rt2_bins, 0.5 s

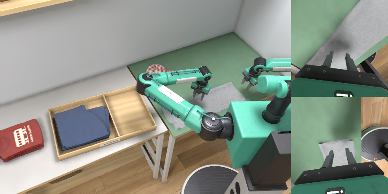R 550 -131 883, 12 9 -99, -91 -40 -14, 40. L 469 196 866, 0 0 -100, -53 -85 0, 41. Base. Camera -616 614 2166, 64 -5 -76, -4 -100 3

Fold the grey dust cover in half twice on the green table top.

0 128 127 127 124 125 148 162 136 113 127 125 127 100 160 128 128 128
